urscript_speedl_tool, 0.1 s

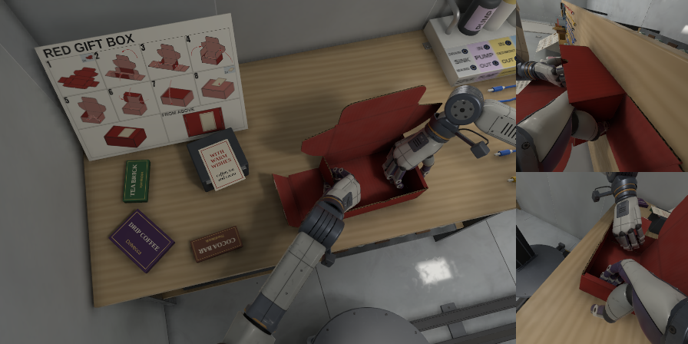R 377 890 336, 21 94 -26, -95 13 -27, 42, tips 13 16 125, 21 73 125, 4 74 125, -12 82 122, -27 80 110. L 184 904 325, -23 72 65, -96 -7 -26, 0, tips 14 -38 124, 17 -50 124, 6 -50 125, -12 -48 121, -28 -48 109. Base. Camera 921, 0 93 37, 100 0 0

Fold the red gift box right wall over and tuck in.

speedl(in_tool([-0.022, -0.004, -0.005, -0.03, -0.58, 0.01]), a=5) # right
rq_move(83) # right
set_thumb([0.010, 0.001, 0.001]) # right
set_index([0.000, 0.000, 0.000]) # right
set_middle([0.000, 0.041, 0.002]) # right
set_ring([0.000, 0.000, 0.000]) # right
set_little([0.000, 0.000, 0.000]) # right
speedl(in_tool([0.000, 0.000, 0.000, 0.00, 0.00, 0.00]), a=5) # left
rq_move(255) # left
set_thumb([0.000, 0.000, 0.000]) # left
set_index([0.000, 0.000, 0.000]) # left
set_middle([0.000, 0.000, 0.000]) # left
set_ring([0.000, 0.000, 0.000]) # left
set_little([0.000, 0.000, 0.000]) # left
set_base([0.000, 0.000, 0.00])
